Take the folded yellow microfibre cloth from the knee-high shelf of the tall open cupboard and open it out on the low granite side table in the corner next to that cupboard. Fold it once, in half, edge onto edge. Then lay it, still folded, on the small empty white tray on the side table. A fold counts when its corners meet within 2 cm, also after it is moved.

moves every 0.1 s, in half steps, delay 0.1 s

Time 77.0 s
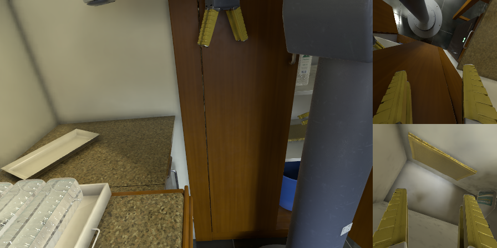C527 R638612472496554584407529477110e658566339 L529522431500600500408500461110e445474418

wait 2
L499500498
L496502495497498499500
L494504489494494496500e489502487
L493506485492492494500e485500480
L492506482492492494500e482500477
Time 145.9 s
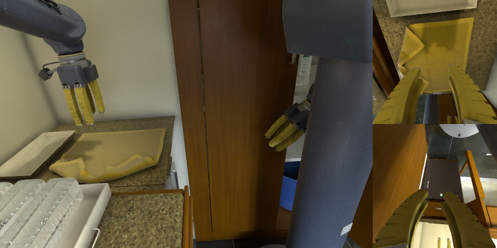C527 R569607411436577506490500400031e676570357 L429561393500600500500500600055e426474313

L539556554501500502461
L539556554
L538554555
L538556555e493542566
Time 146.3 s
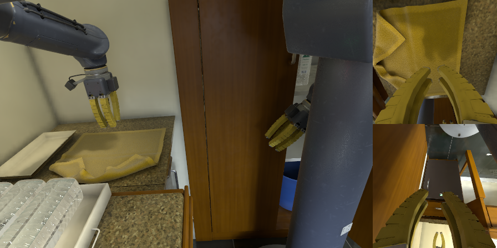C527 R569607411436577506490500400031e676570357 L437573404500600500500500600011e423484327

L536556549
L525552536
L515546518
L506536513
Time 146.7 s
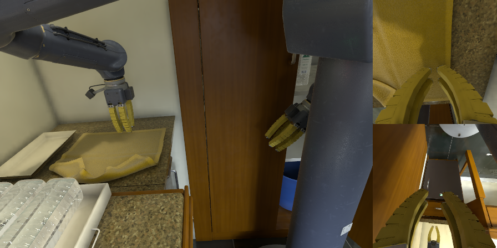C527 R569607411436577506490500400031e676570357 L443584413500600499500501600011e423492337

L506524517
L510512528
L513504538
L514500546
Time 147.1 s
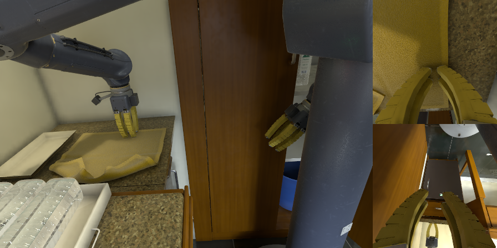C527 R569607411436577506490500400031e676570357 L444588417500600500500500600011e423495342

L514496542
L508476529
L501452510
L490438489
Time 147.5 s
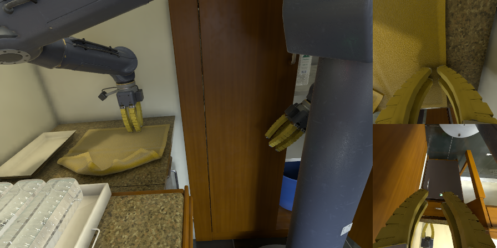C527 R569607411436577506490500400031e676570357 L446585425500600500500500600011e423495347

L479434469
L464436445499502498500
L455438429
L450440422
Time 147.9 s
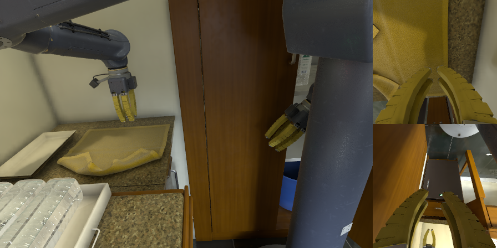C527 R569607411436576506491500400031e676570358 L440570414500600500501500600011e422486334

L452444427
L461456441
L473468458500502500500
L487484479
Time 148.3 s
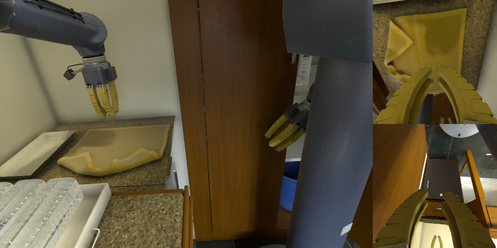C527 R569607411436576506490500400031e676570357 L433561403500600500501500600011e424477320

hold
hold
L500500500
L502502499500500500496
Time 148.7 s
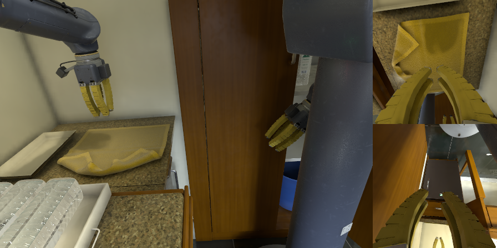C527 R569607411436577506490500400031e676570357 L432560401500600500502500600011e425476319

L519514494
L542528486500498500500
L566544478
L582558474
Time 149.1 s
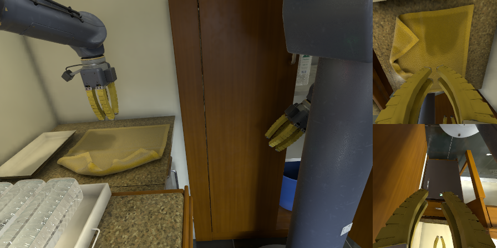C527 R569607411436577506490500400031e676570357 L439565399500600500501500600007e425477318

L590566472
L586568473
L559568480500498500500
L532566487
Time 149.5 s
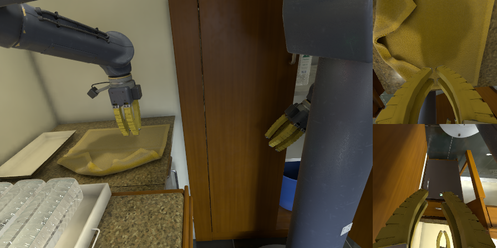C527 R569607411436576506490500400031e676570357 L456579394500600500501500600007e424483322

L516550480
L517534463
L520516447
L524506441
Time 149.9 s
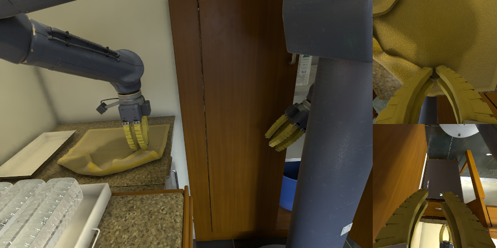C527 R569607411436576506490500400031e676570357 L460587387500600500500500600007e425485321

L526500439
L528498438
L527498436
L527498436499500496500
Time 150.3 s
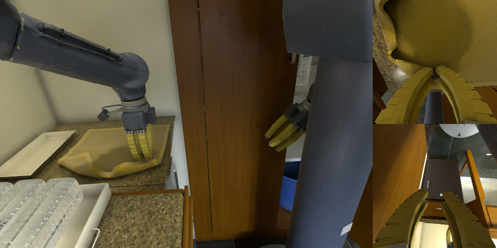C527 R569607411436576506490500400031e676570357 L465587374499600501501499600007e426480314

L527496436496500489500
L528492438494500483500
L528490438495500479500
L528490438499500477500
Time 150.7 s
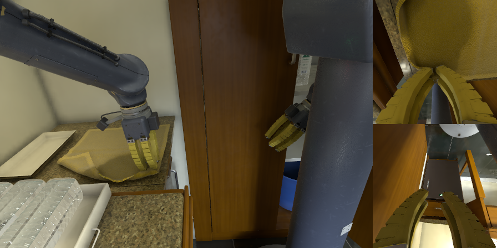C527 R569607411436576506490500400031e676570357 L471586361510600498501502600007e429472307

L526484440501500478500e521450455
L524470445502500480500
L507440472501500478500
L485422501497500480500
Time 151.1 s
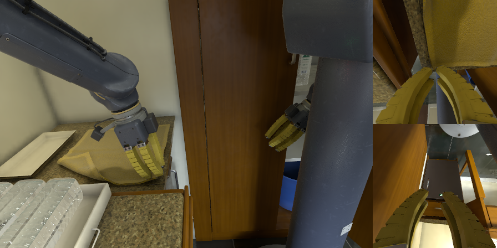C527 R569607411436576506490500400031e676570357 L475579351524597499501501600007e433460298

L452442539496500495500
L424480564496500512500
L407506576496502520500
L404514577499502523500
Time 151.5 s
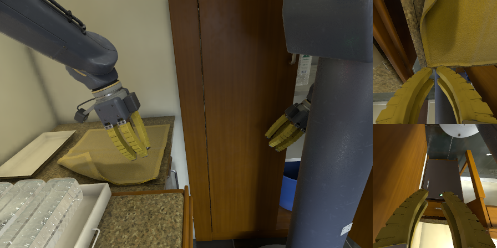C527 R569607411436577506490500400031e676570357 L462572361521598496501503600007e433459299

L404514577503500527500
L404514579505500526500
L404512579505500521500
L406512576506500517500
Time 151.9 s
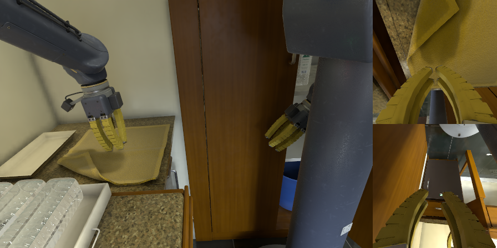C527 R569607411436577506490500400031e676570357 L442575377505600498501502600007e429468306

L406510576
L409512575502500506500
L421524565
L440540548
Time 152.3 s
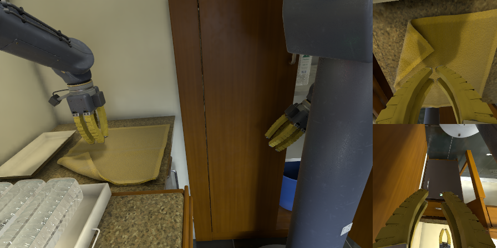C527 R569607411436577506490500400031e676570357 L424578391501600500501500600007e426478315

L463550521
L479550494
L480532465
L474514450
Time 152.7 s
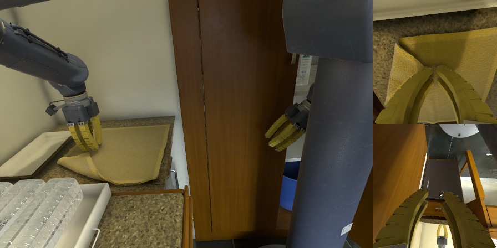C527 R569607411436577506490500400031e676570357 L418587391501600500501500600007e425482319

L469502441
L471500438
L469498439
L469498439
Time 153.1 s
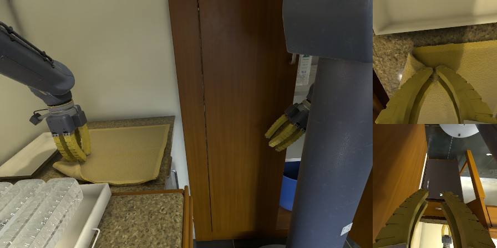C527 R569607411436576506490500400031e676570357 L412587379500600500501500600007e427475312

L467498441
L469498439
L469496439e510476473
L469494439
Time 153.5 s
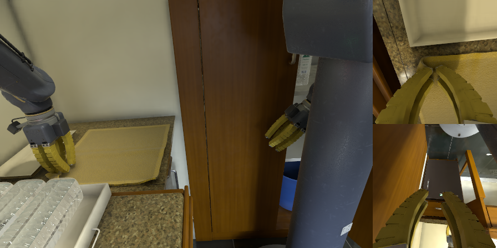C527 R569607411436576506490500400031e676570357 L405587366500600500501500600007e429469307

L469494441
L472490442
L476462455
L485432474500500500514
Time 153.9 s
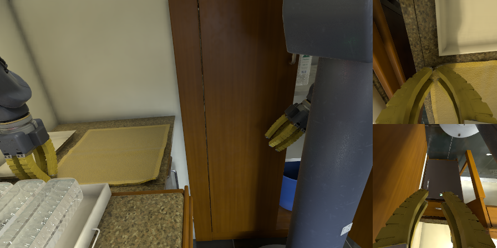C527 R569607411436577506490500400031e676570357 L400583355500600500501500600007e431464302

L499410509
L514406542500500500538
L525412568
L529420581500500500540
